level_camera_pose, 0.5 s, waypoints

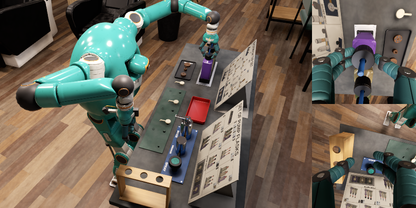R -106 774 658, 0 100 0, 5 0 100, 36, tips 0 -27 145, 12 26 147, -12 26 147. L 320 872 1360, 3 100 -2, -94 3 35, 34, tips 0 26 145, 12 -25 146, -12 -26 146. Base. Camera 1866, 0 69 73, 100 0 0
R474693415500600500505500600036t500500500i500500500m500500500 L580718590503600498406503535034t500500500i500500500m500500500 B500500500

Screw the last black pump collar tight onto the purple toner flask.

L580718590503600498406503535046t500506500i500493500m500494500
